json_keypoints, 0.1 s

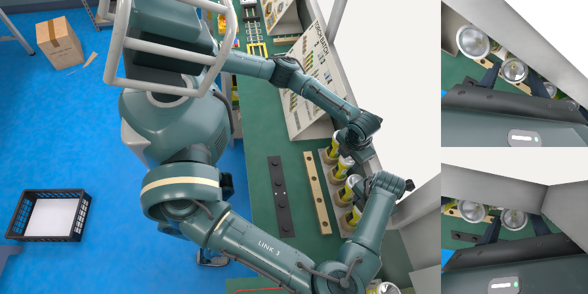R 537 -178 171, 16 7 -99, 40 -92 0, 60. L 536 -8 169, 15 7 -99, 40 -92 -1, 60. Base. Camera 147 -432 1007, -3 52 -86, 100 -5 -7
{"right": {"points": [518.2, -186.4, 288.9, 520.9, -141.7, 170.7, 552.8, -214.8, 170.7]}, "left": {"points": [518.4, -17.3, 287.6, 552.2, -45.0, 169.0, 520.5, 28.1, 169.6]}, "base": [0.0, 0.0, 0.000]}

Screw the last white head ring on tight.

{"right": {"points": [516.9, -182.6, 288.9, 528.6, -143.0, 170.7, 544.8, -212.9, 170.7]}, "left": {"points": [518.3, -13.6, 287.6, 545.5, -43.9, 169.0, 529.8, 27.1, 169.6]}, "base": [0.2, -0.1, 0.000]}
